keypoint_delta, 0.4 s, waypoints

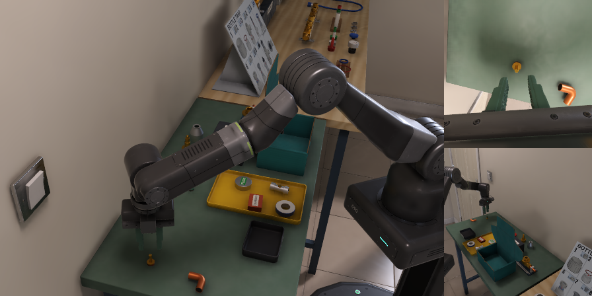R -129 814 760, 0 100 0, 99 0 12, 30. Base. Camera 887, 3 58 82, 100 -4 0

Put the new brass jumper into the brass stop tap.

R498540505499499500499499500 B500500500
